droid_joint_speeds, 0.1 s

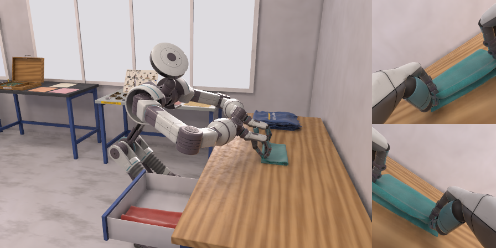R joints 115 36 -95 116 22 -72 85, 776 16 841, 34 5 -94, 93 14 34, 0, tips 21 46 153, 29 65 155, 6 65 154. L joints 90 60 -67 126 18 -76 76, 742 242 840, 34 5 -94, -93 -14 -34, 0, tips 21 -44 153, 30 -66 155, 7 -64 153. Torso joints 322. Base. Camera 1033 -1717 1587, -38 87 -31, 92 40 0

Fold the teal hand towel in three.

[0.00, 0.00, 0.00, 0.00, 0.00, 0.00, 0.00, 0.65, -0.003, -0.102, 0.010, 0.000, 0.090, -0.001, 0.003, 0.075, 0.001, 0.00, 0.00, 0.00, 0.00, 0.00, 0.00, 0.00, 0.66, -0.004, 0.103, 0.012, -0.002, -0.065, 0.001, 0.001, -0.080, 0.003, 0.000, 0.000, 0.000, 0.00]
